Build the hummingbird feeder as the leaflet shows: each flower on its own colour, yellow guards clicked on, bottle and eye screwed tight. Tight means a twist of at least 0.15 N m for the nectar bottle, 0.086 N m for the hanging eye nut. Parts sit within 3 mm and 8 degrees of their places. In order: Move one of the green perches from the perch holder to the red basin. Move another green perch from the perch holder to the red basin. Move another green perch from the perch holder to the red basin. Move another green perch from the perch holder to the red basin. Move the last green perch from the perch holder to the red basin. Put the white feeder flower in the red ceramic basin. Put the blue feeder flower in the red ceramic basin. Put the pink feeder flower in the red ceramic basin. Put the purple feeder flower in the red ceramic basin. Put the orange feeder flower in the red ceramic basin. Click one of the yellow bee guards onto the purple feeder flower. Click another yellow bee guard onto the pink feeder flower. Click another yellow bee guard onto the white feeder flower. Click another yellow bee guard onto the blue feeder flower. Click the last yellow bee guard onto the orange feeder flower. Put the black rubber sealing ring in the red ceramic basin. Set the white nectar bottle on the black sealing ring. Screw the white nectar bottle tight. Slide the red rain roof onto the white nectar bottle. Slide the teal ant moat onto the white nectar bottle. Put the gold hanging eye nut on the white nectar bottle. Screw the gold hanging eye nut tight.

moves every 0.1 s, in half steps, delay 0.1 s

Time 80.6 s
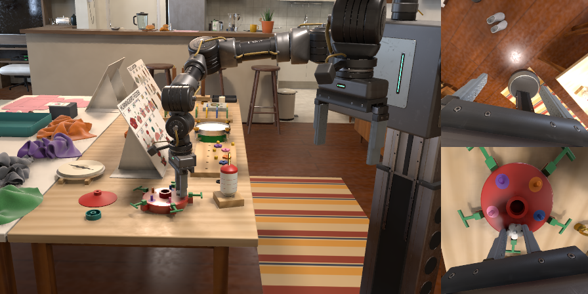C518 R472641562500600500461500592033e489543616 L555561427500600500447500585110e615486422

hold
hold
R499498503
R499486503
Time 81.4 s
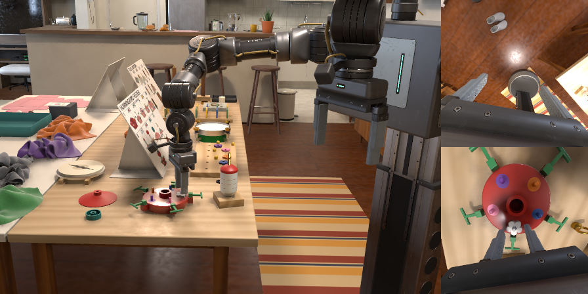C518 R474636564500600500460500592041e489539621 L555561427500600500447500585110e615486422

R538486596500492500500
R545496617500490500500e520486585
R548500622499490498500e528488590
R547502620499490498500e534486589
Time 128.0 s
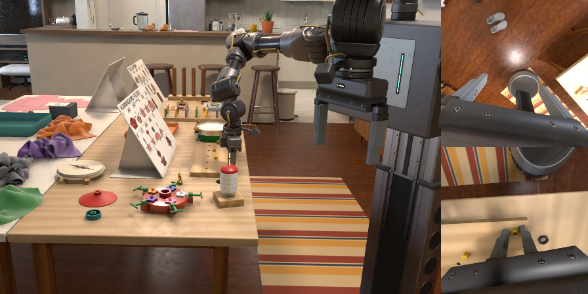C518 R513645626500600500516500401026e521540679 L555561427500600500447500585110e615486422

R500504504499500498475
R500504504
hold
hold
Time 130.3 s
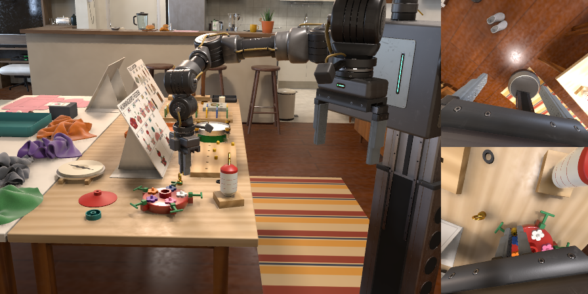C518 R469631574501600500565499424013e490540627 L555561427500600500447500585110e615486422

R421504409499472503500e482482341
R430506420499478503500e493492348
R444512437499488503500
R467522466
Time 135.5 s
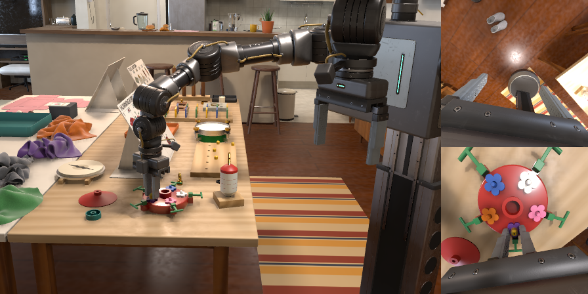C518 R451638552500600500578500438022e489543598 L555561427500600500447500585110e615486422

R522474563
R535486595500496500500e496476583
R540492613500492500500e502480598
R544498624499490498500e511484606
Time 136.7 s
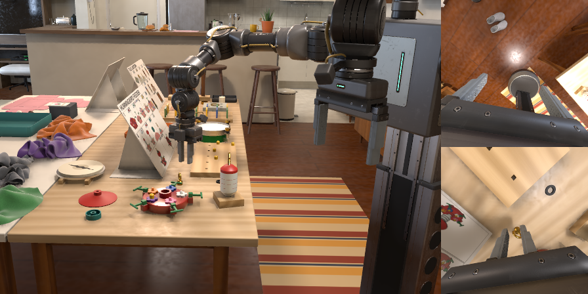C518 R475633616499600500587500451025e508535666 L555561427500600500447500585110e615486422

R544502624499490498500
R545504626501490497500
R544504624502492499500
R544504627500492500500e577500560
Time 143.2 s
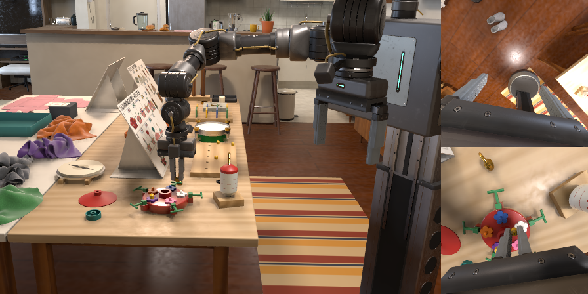C518 R468632561500600500599500487013e488537615 L555561427500600500447500585110e615486421

R481510421
R489518456500498500500
R496524484
R500520500
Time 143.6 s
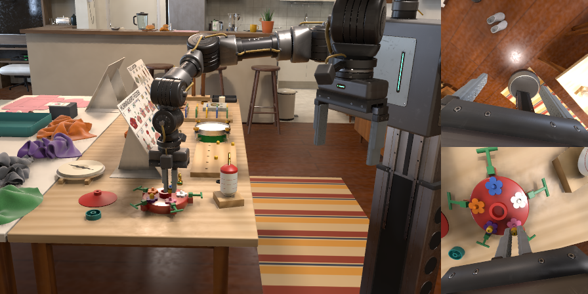C518 R465635549501600501599499489013e488539602 L555561427500600500447500585110e615486422

R500512504
hold
hold
R501502502
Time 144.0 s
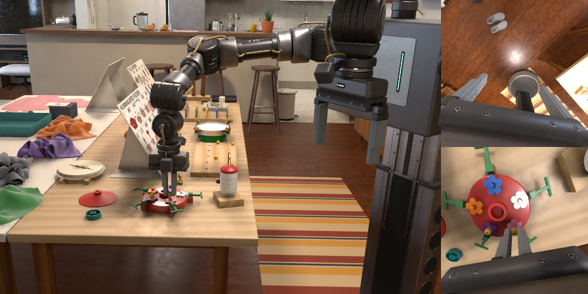C518 R465636549500600500599500489013e488540602 L555561427500600500447500585110e615486422

hold
hold
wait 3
R503500505
hold
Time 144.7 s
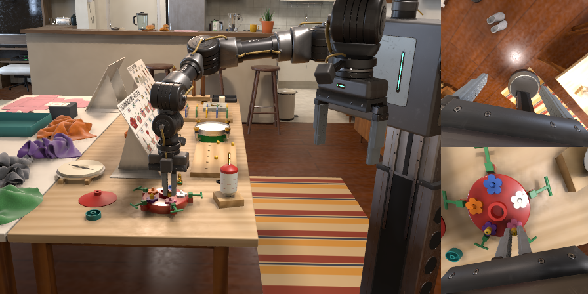C518 R465636549500600500599500489013e488540602 L555561427500600500447500585110e615486422

R502500503
hold
hold
R500504504
R500508504
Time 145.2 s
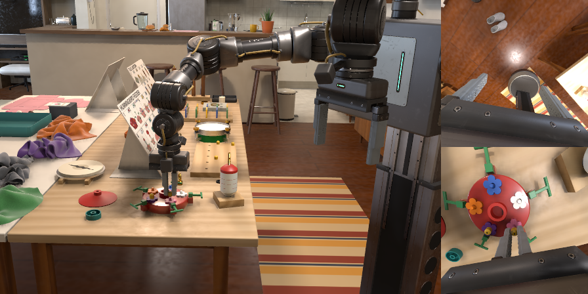C518 R465636549500600500599500489013e488540602 L555561427500600500447500585110e615486422

R500510504
R502510503
R502510503
R502512503
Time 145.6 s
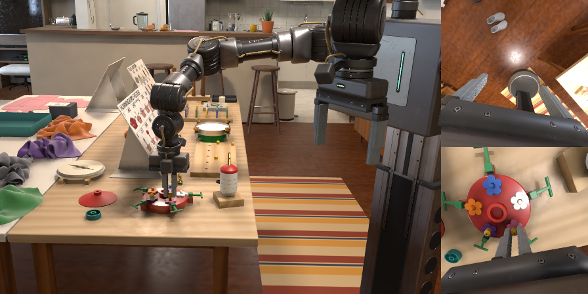C518 R465638549501600500599500489013e488541602 L555561427500600500447500585110e615486422

hold
hold
R501502502
hold
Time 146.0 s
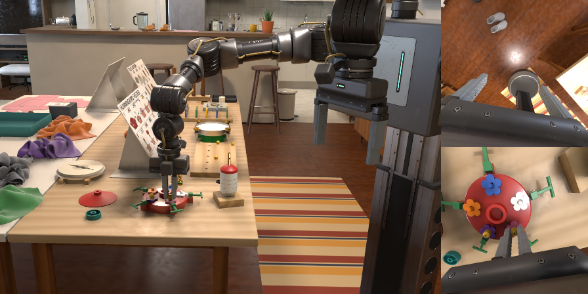C518 R465639549500600500599500489013e489542602 L555561427500600500447500585110e615486422

hold
R502506503
R502510503
R502510503
R501510502
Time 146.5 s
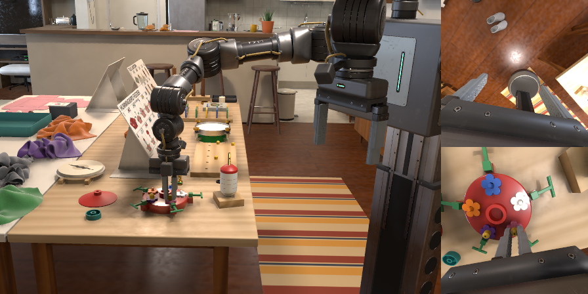C518 R465640549500600500599500489013e489543601 L555561427500600500447500585110e615486422

hold
hold
R502504503
R502500503
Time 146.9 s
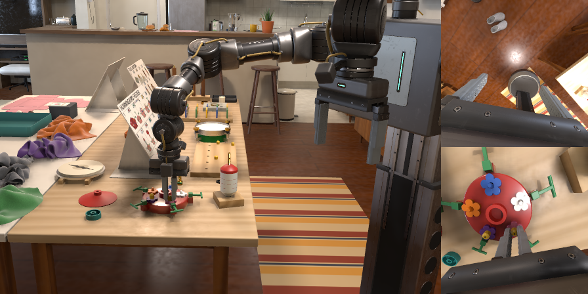C518 R465640549500600501599500489013e489543601 L555561427500600500447500585110e615486422

R502498503
R501494502
hold
R503496501498500501500
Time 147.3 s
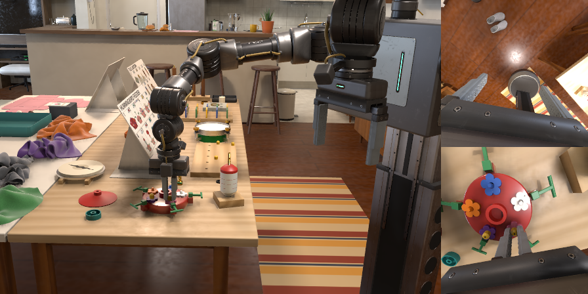C518 R465639549500600501599500489013e489542601 L555561427500600500447500585110e615486422

hold
hold
R501496502
hold
hold
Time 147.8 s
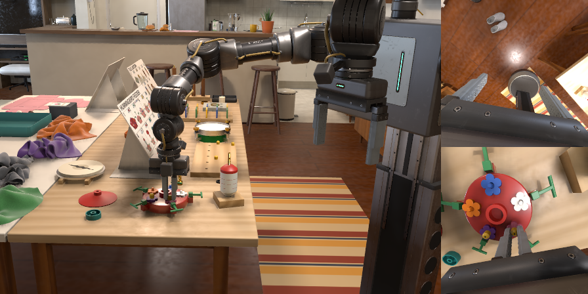C518 R465639549500600500599500489013e489542602 L555561427500600500447500585110e615486422

hold
R504502503
R504504503500500500515
R502504503500500500508
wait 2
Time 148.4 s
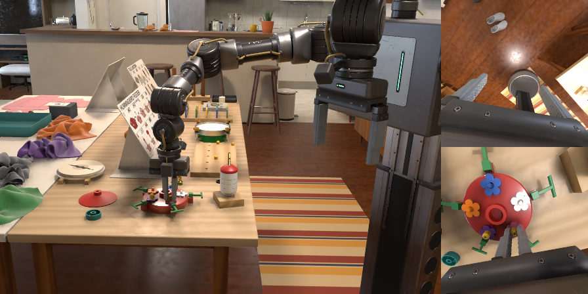C518 R465640549500600500599500489021e489543602 L555561427500600500447500585110e615486422

R502500503
R502486503
R503470510500500500504
R508466539
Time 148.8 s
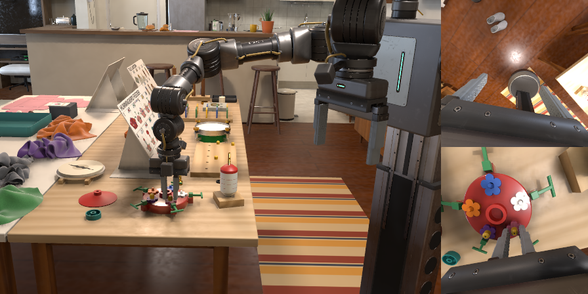C518 R465638549500600500599500489021e488541603 L555561427500600500447500585110e615486422

R516474574
R524486608500498500500
R528494628e507480595
R529500637500498500500
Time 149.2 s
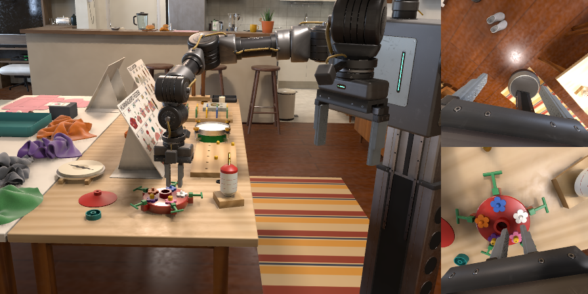C518 R468633561500600500599500489025e488538616 L555561427500600500447500585110e615486422

R531502636
R532504635499496498500
R532502635
R531504636
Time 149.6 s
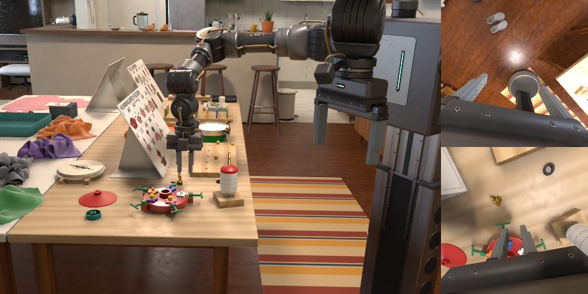C518 R475632592500600500600500491025e497536649 L555561427500600500447500585110e615486421

R532504638500498500500
R531504636500496500500
R531502636
R531502636502498499500
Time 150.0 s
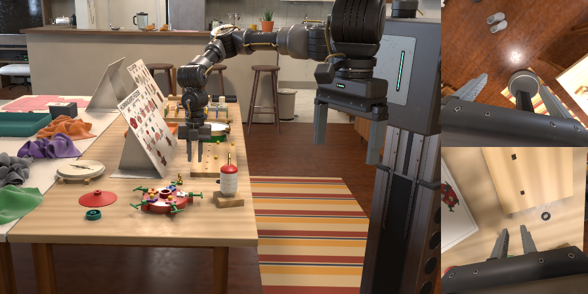C518 R481632616500600500600500493025e508535666 L555561427500600500447500585110e615486421

R532504638502498499500
R531504636500498500500
R531504636500498500500
R531504636500498500500e578500548
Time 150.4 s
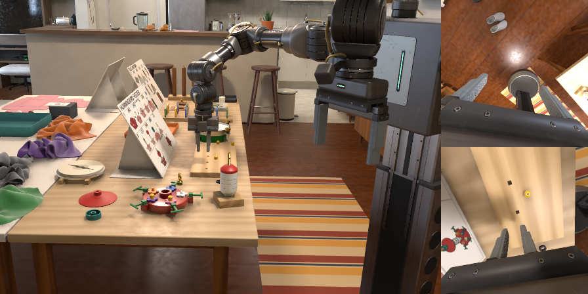C518 R487632644500600500600500494025e525533683 L555561427500600500447500585110e615486421

R532504638500498500500e576502545
R531506636500498500500e573502537
R530506635500496500500
R529508633
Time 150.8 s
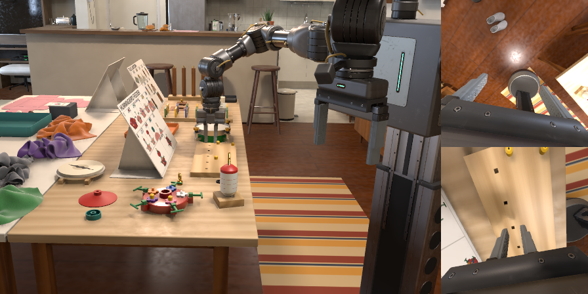C518 R494632675500600500600500496025e545533695 L555561427500600500447500585110e615486422

R528510628
R525516610
R518522586500500500500
R510530554
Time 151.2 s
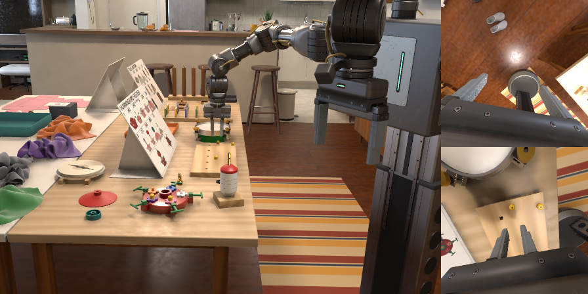C518 R500634699499600500600501498025e550532697 L555561427500600500447500585110e615486421

R502534524
R499526507
R499516503500500500500
hold
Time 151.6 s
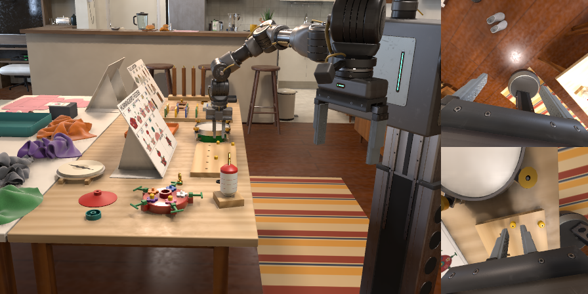C518 R501638704500600500600500498025e548533696 L555561427500600500447500585110e615486421

hold
hold
R499508503
hold
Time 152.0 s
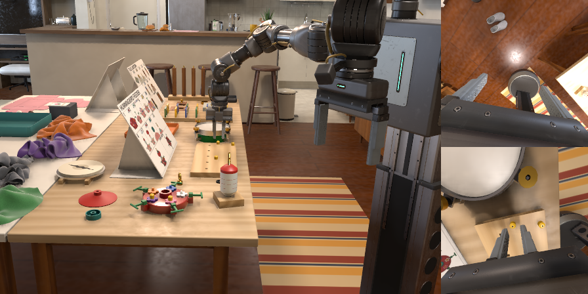C518 R501638703500600500600500498025e548533696 L555561427500600500447500585110e615486421

hold
hold
hold
hold
R498510501
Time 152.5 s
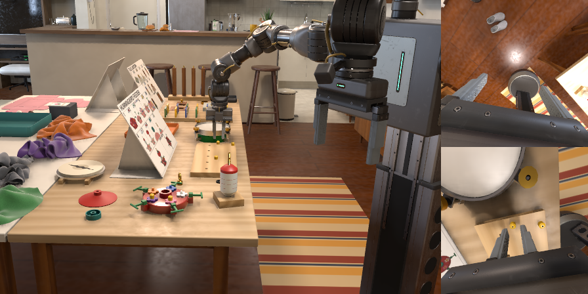C518 R501639703500600500600500498025e548533696 L555561427500600500447500585110e615486422

hold
hold
hold
R496518509
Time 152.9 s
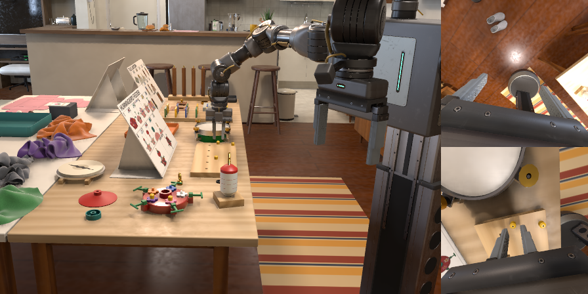C518 R500639703500600500600500498025e548533696 L555561427500600500447500585110e615486422

R493528513
R494536510
R497534506
R499524503
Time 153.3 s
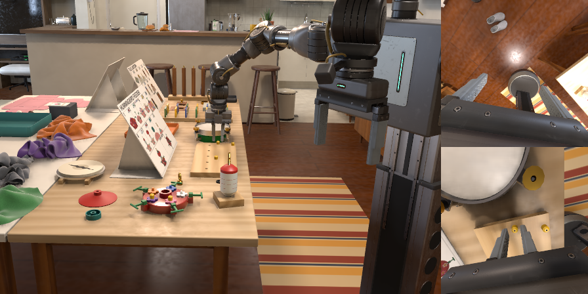C518 R500642705500600500600500498025e544534694 L555561427500600500447500585110e615486422

hold
hold
R500508504500500500475
hold
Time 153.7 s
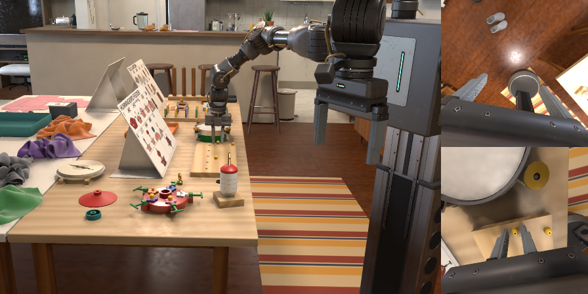C518 R500644705500600500600500498025e543534694 L555561427500600500447500585110e615486422

hold
hold
hold
hold
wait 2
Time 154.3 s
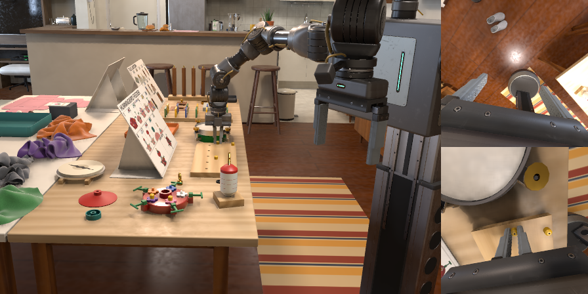C518 R500644705500600500600500498013e543534694 L555561427500600500447500585110e615486422

R499490503
R499472498
R497456483499496498500
R492452461499492498500
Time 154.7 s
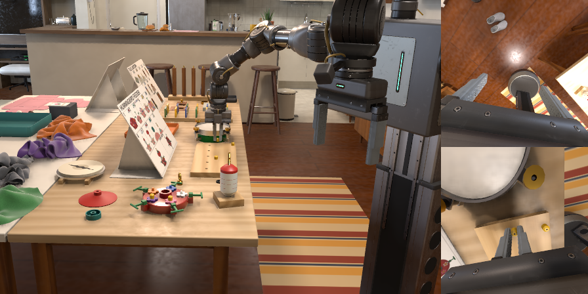C518 R499639703500600500600500499013e547532696 L555561427500600500447500585110e615486422

R484460426499484498500
R479472397500476500500
R476488380500470500500e479506491
R475498374497468499500
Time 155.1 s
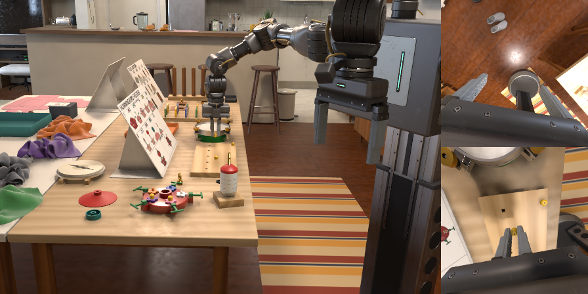C518 R496631684500600501599500515013e547531696 L555561427500600500447500585110e615486421

R474502372497468499500
R475504374499468498500
R475506374499468498500
R475506374497468499500
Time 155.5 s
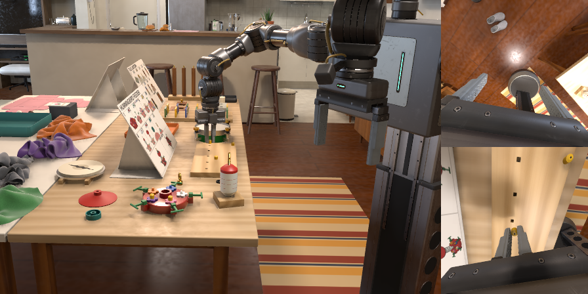C518 R491631658500600501593500537013e535533690 L555561427500600500447500585110e615486422

R474506372498468501500
R474504372500468500500
R475502374500468500500
R476502371497468499500e403506405
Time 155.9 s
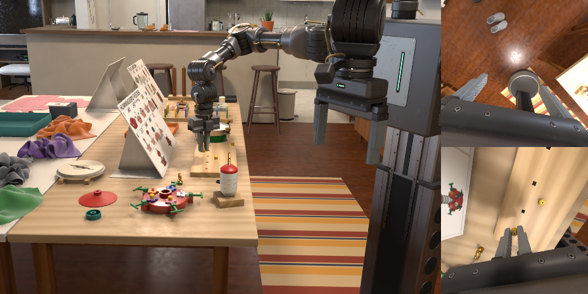C518 R486631635500600501584500554013e523534681 L555561427500600500447500585110e615486422

R475504374497468499500e403500392
R475504374500468500500e410504385
R476502376500468500500e416508375
R478504375500468500500e424506368
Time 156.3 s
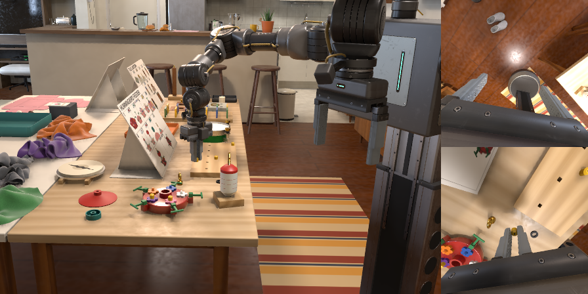C518 R481631605500600500567500574013e502536658 L555561427500600500447500585110e615485421

R475504374498468501500e432502366
R475502374498470501500
R476502380498472501500
R477502385500474500500
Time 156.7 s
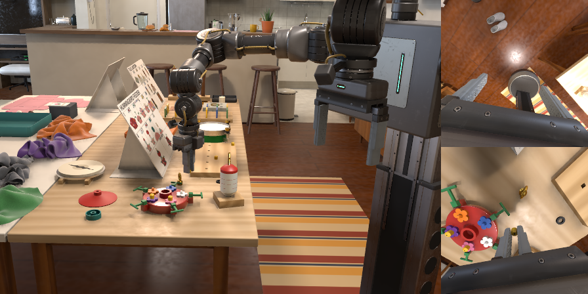C518 R475631579500600500550500587013e492537635 L555561427500600500447500585110e615486422

R482508402500482500500
R486512421498490501500
R492522457498496501500
R496526484
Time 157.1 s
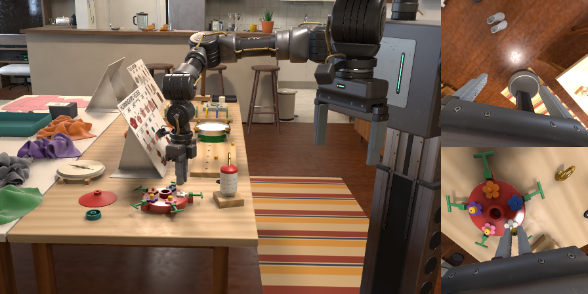C518 R472634562500600500542500591013e489539619 L555561427500600500447500585110e615486422

R500520500
R500512504
hold
hold
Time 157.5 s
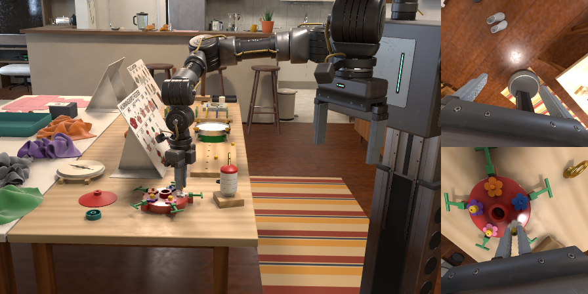C518 R472636562500600500542500591013e489541618 L555561428500600500447500585110e615486422

R501502502
hold
hold
hold
